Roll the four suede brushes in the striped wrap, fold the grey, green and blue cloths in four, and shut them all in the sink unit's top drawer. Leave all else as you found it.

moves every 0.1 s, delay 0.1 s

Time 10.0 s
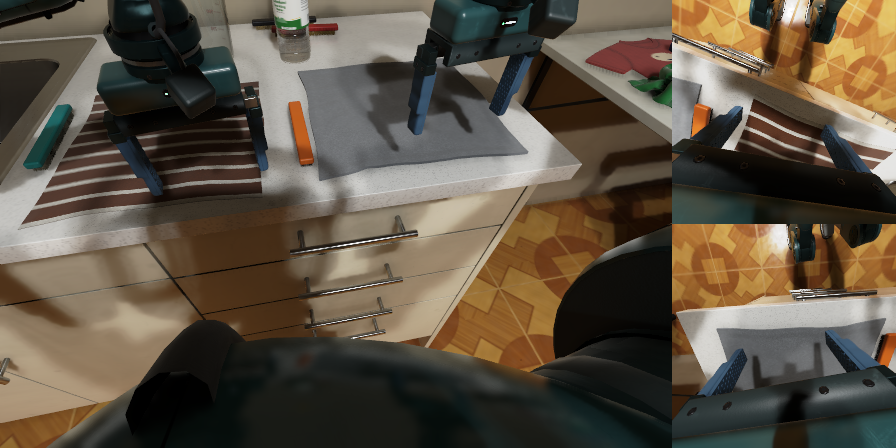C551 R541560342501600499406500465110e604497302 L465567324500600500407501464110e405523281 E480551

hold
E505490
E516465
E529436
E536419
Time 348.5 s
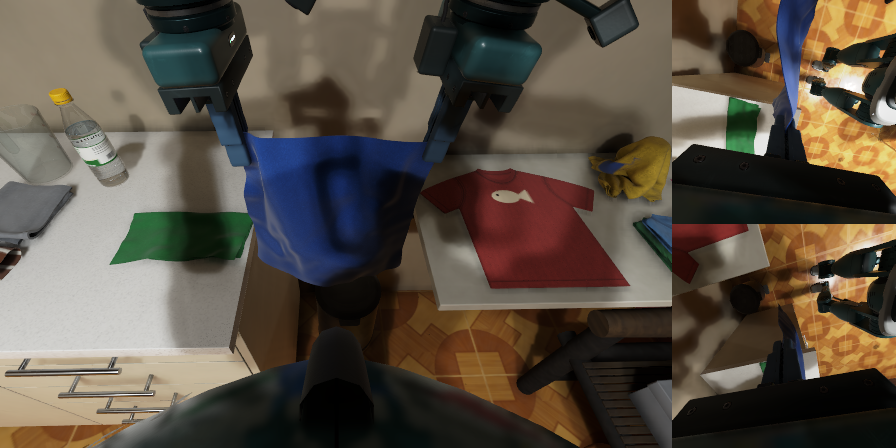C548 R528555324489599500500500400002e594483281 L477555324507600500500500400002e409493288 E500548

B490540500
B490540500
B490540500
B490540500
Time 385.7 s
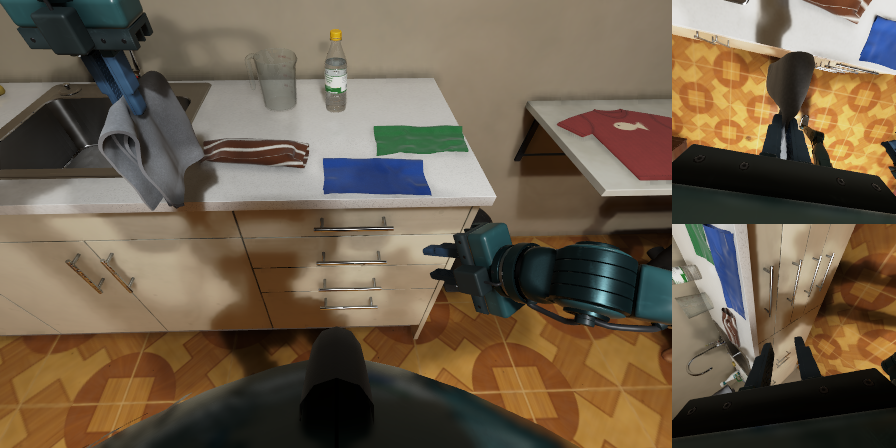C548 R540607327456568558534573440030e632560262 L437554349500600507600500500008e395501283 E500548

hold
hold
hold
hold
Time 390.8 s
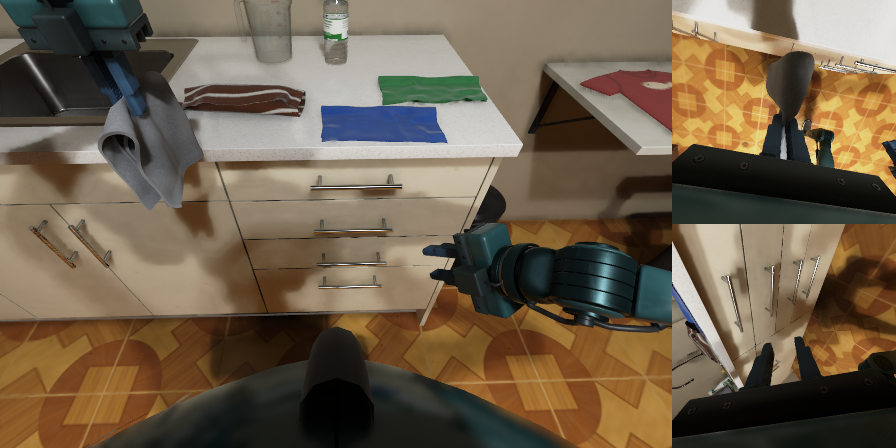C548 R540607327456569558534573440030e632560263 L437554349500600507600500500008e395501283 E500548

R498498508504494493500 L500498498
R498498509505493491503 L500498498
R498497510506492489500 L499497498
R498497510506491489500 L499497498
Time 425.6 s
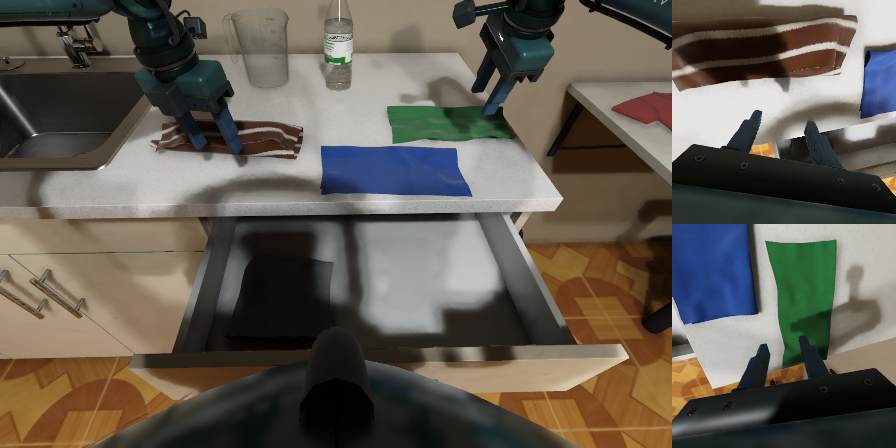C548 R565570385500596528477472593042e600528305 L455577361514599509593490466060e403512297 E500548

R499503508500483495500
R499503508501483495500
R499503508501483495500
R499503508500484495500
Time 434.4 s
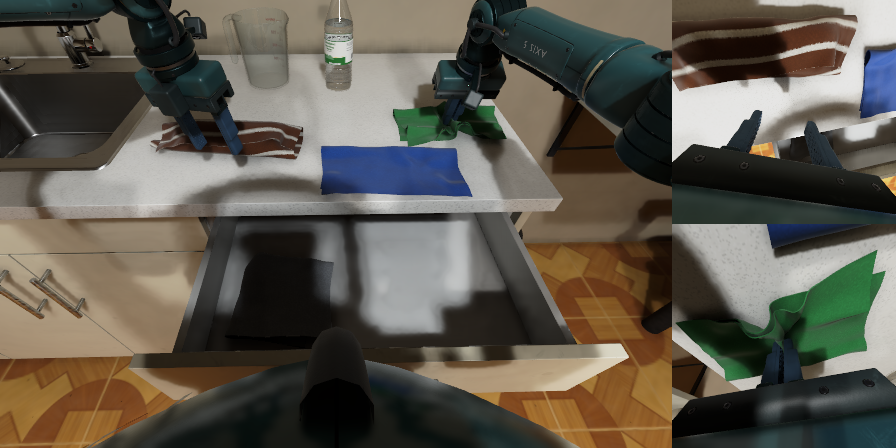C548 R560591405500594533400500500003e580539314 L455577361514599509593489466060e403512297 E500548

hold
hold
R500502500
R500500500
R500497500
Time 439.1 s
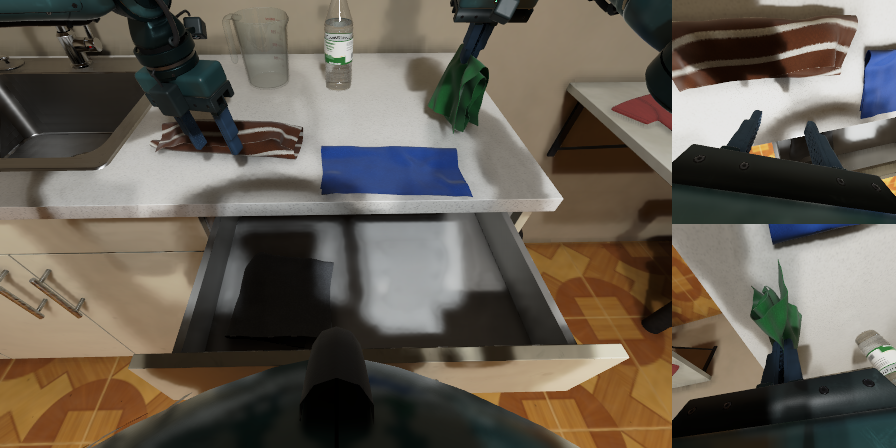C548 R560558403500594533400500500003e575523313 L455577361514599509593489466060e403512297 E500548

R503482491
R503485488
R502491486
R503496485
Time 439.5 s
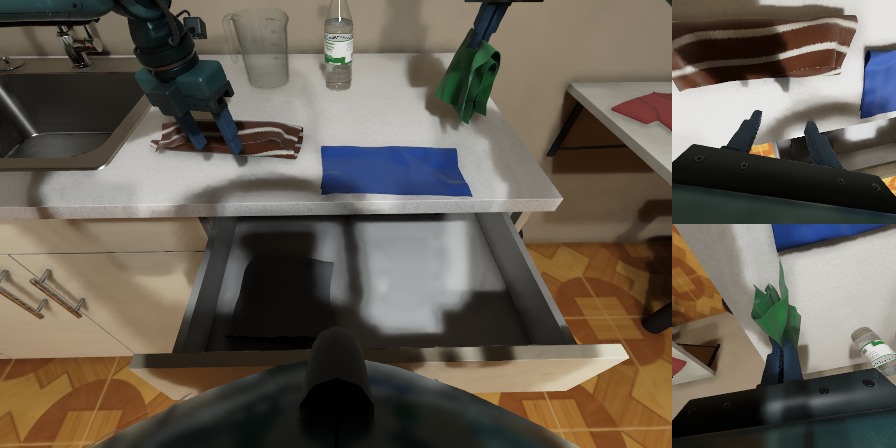C548 R561552398501594533400501500003e583520311 L455577361514599509593489466060e403512297 E500548

R503498483
R504499481499500501500e524496489
R505499479
R505499478
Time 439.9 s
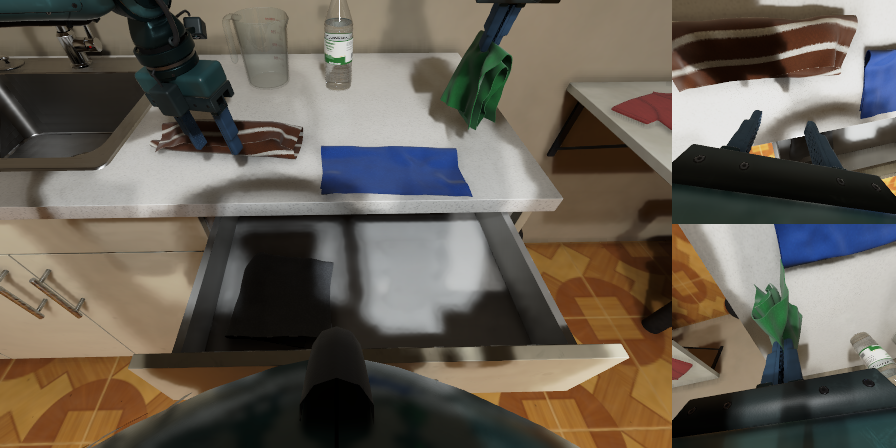C548 R563551390500594533400500500003e594518306 L455577361514599508593489466060e403512297 E500548

R505499477
R505500476
R506500476
R505499478
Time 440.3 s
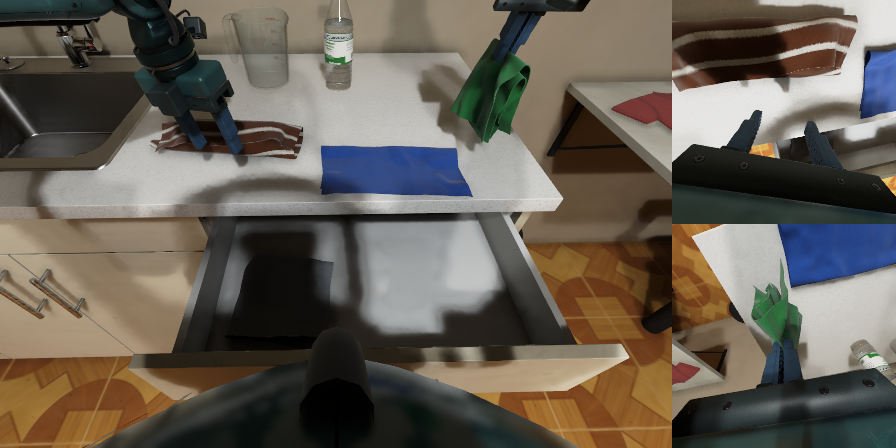C548 R566551379500594533400500500003e604519300 L455577361514599508593489466060e403512297 E500548

R505499480
R504500481
R504500482
R504500485
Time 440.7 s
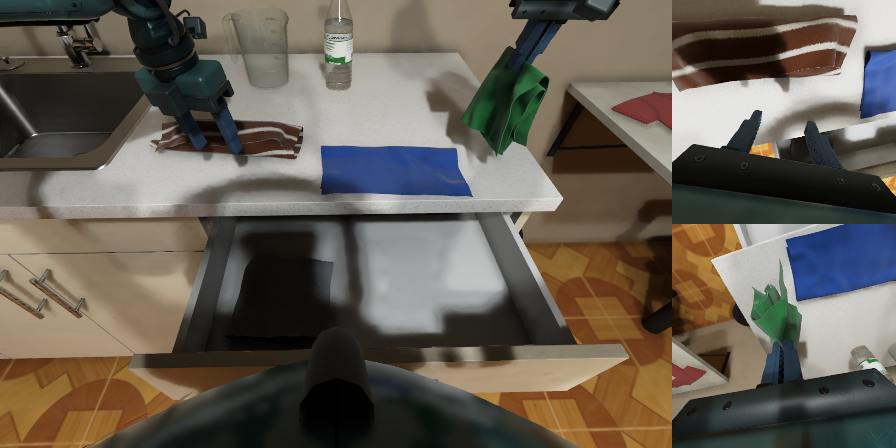C548 R568550371500594533400500500003e611519294 L455577361514599509593489466060e403512297 E500548

R503500489
R501500493
hold
hold
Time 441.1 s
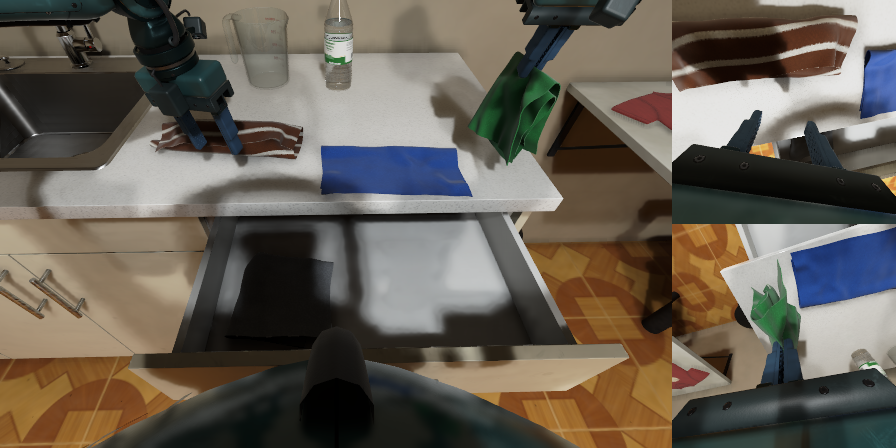C548 R569550367500595532400500500003e613520292 L455577361514599509593489466060e403512297 E500548

hold
hold
hold
hold
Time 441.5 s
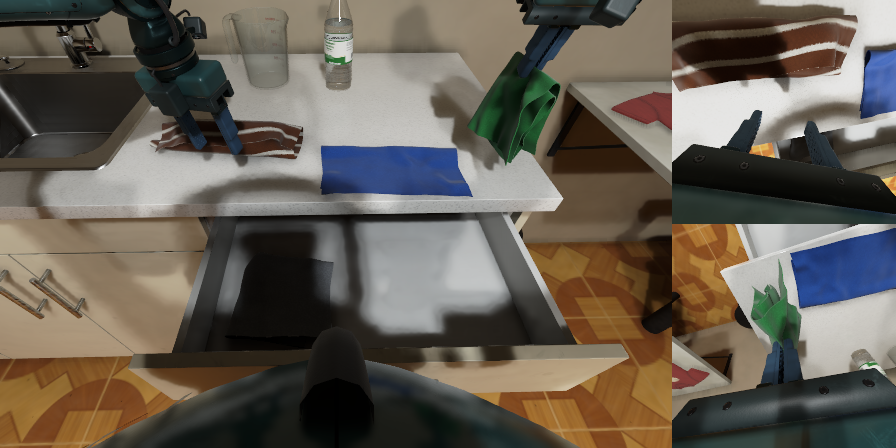C548 R569550367500595532400500500003e613520292 L455577361514599509593489466060e403512297 E500548

hold
hold
hold
R501501493
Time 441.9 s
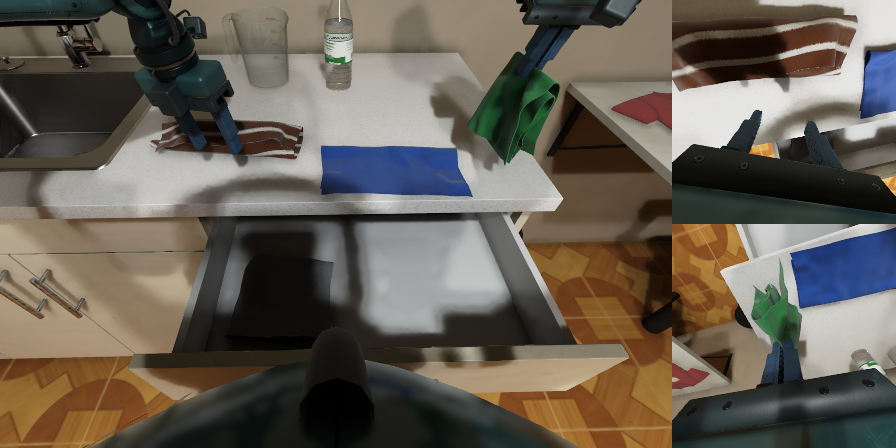C548 R569550367500595532400500500003e613520292 L455577361514599509593489466060e403512297 E500548

R501502486500499500500
R501503481
R501504477
R501504474
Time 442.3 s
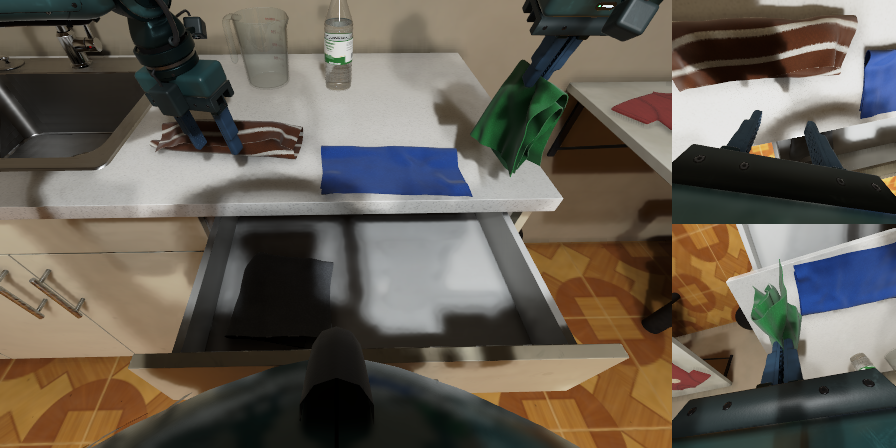C548 R569552358500594533400500499003e618521288 L455577361514599508593489466060e403512297 E500548

R501505473499499500500
R501506472
R500507472
R500507473
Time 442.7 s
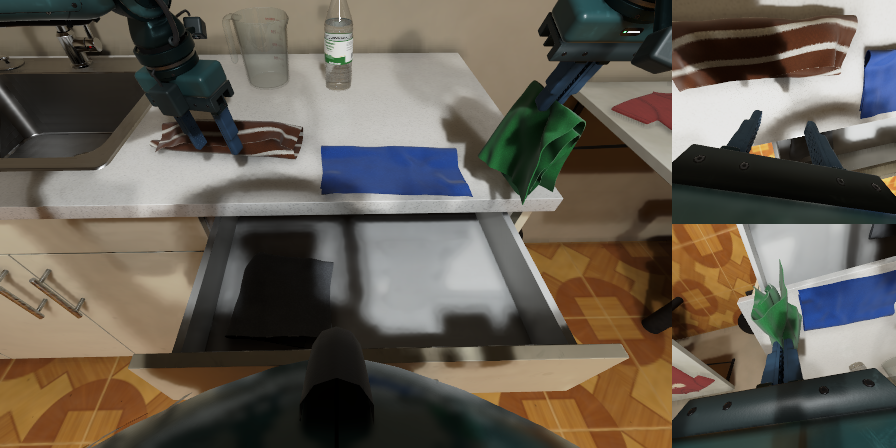C548 R570555346500595533400500498003e624524281 L455577361514599508593489466060e403512297 E500548

R501508475e510501484
R502512477e510503484
R501516479
R501520480
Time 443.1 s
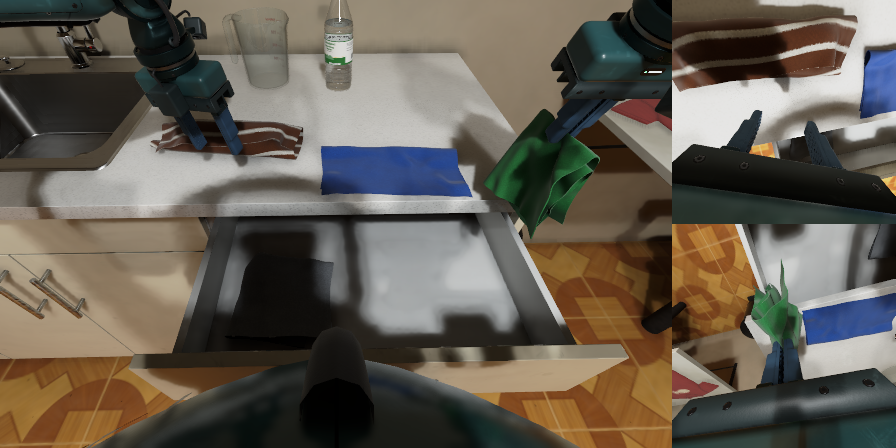C548 R570561336500595533400500498003e628526274 L455577361514599509593489466060e403512297 E500548

R501524481
R501526484
R501527489
R501525495
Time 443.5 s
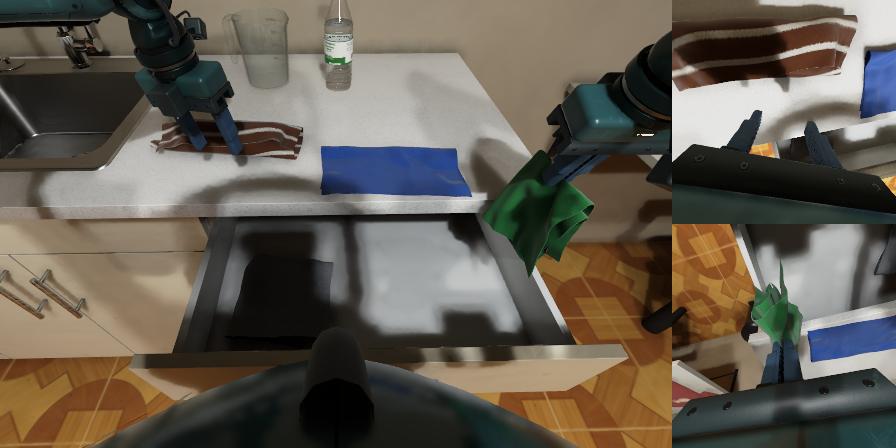C548 R571571330500595532400500499003e632531269 L455577361514599509593489466060e403512297 E500548

R501522499
R501521500
R501521500
R501521500
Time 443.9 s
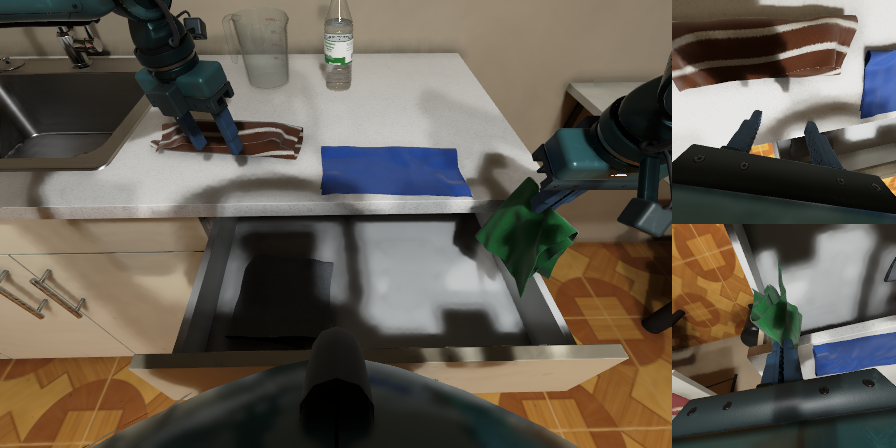C548 R571582329499595532400500498003e632534268 L455577361514599509593489466060e403512297 E500548

R501521500
R501520500
R501518500
R501517500500500499500
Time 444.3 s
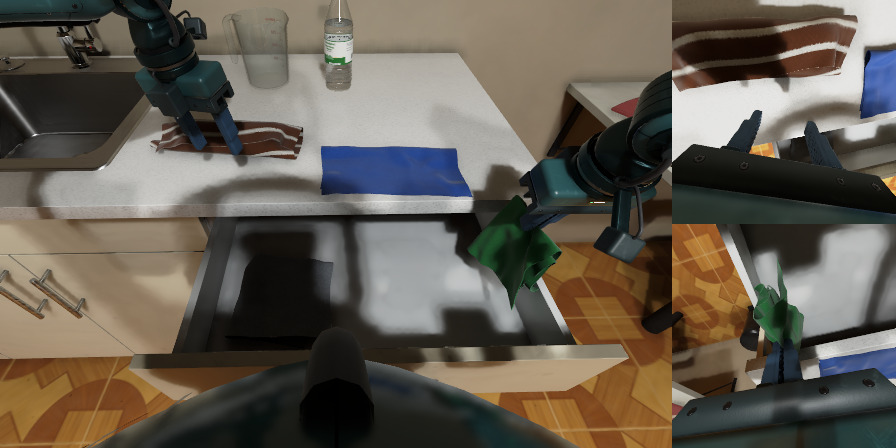C548 R572590329500595532400500498003e633537267 L455577361514599509593489466060e403512297 E500548

R500515500
R498513501500500499500
R495512502500500498500e495498510
R492511503500501496500e494498516
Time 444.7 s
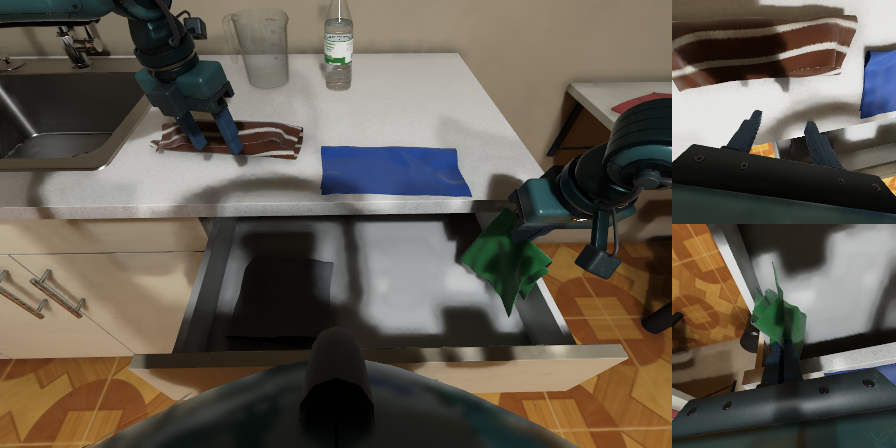C548 R571595330502595532400502498003e632537270 L455576361514599509593490466060e403512297 E500548

R490509504501502495500e491500520
R488510504500502495500
R488510504500502495500
R488510504500502495500
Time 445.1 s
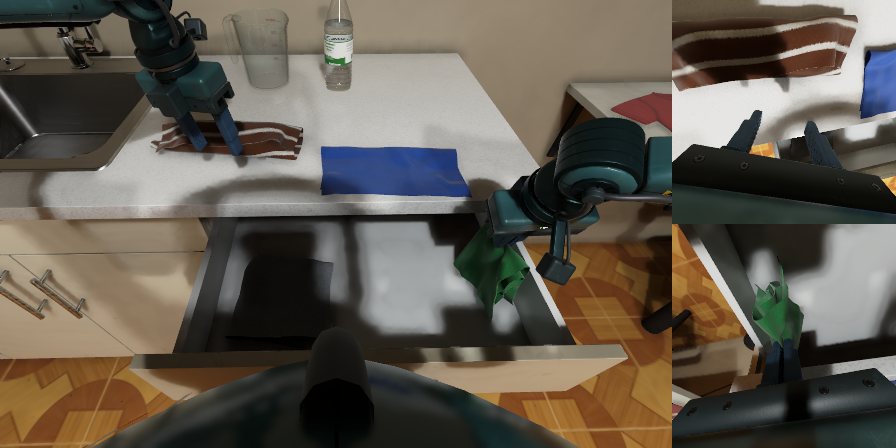C548 R566600332510594532401510501003e627538280 L455577361514599508593490466060e403512297 E500548

R488510503500502495500
R488510502500502494500
R488510502500502494500
R487511502500502495500
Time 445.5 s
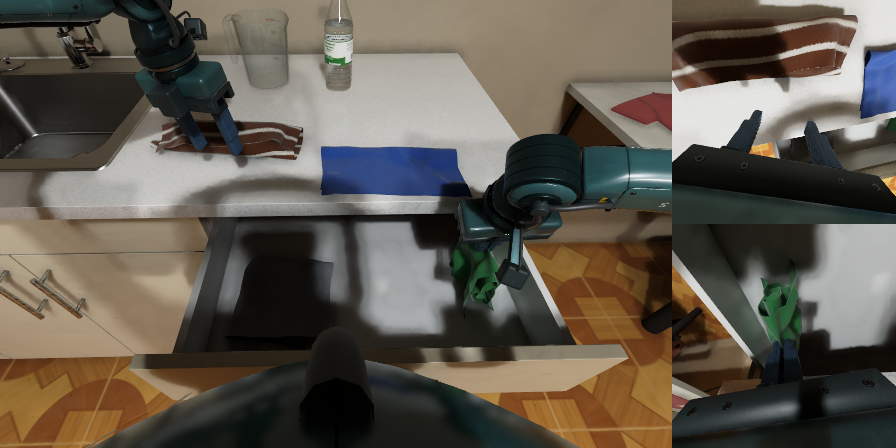C548 R560606333520593532402519505003e619539290 L455577361514599509593490466060e403512297 E500548

R487511502500502495500
R487510502500502494500
R487510502500501494500
R487509502500501495500
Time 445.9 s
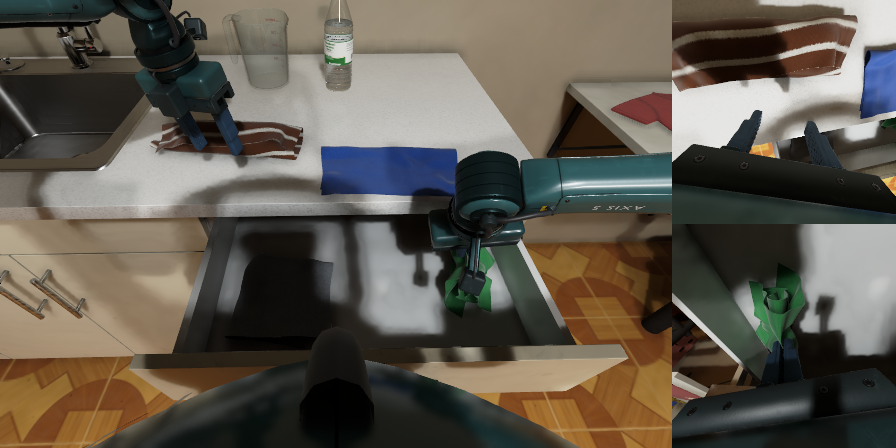C548 R554610334528591531404528507003e610542298 L455577361514599509593490466060e403512297 E500548

R487508501500502495500
R487508501500502495500
R486509501500502495500
R486509501500502495500
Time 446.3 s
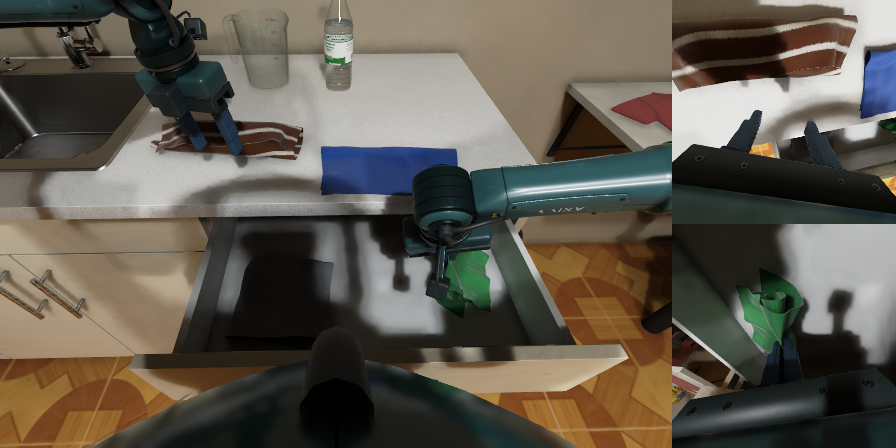C548 R548614334536588530407535510003e601544305 L455577361514599509593490466060e403512297 E500548

R486508501500501496500
R486508500500501496500
R486508500500502495500
R487506500500502496500
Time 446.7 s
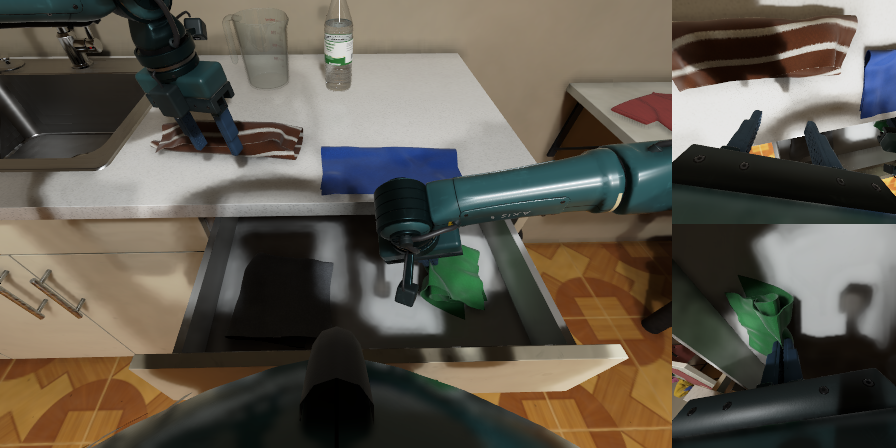C548 R541617334543585529410541512003e590547310 L455577361514599509593490466060e403512297 E500548

R488506500500501497500
R491505500500501497500
R493504500500501497500
hold
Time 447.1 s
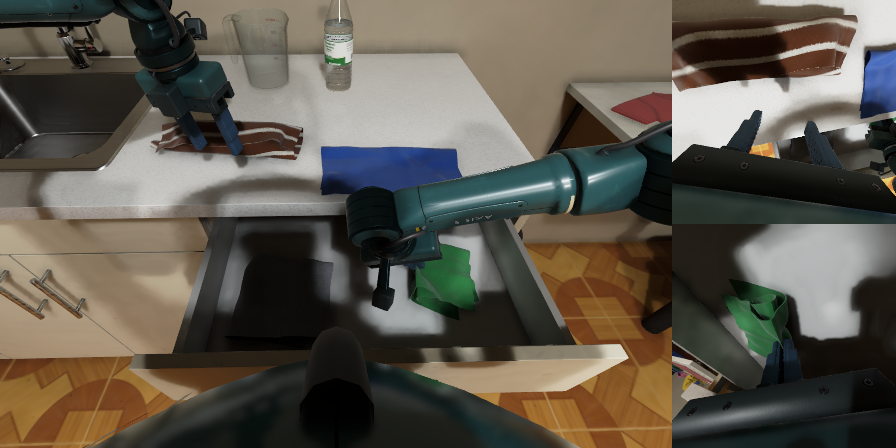C548 R538619334547584529412545514003e583549313 L455577361514599509593490466060e403512297 E500548

R499500500
hold
hold
R503497500500500501500 L501499500501504500500
R505494500500499502500 L502498500501508501497
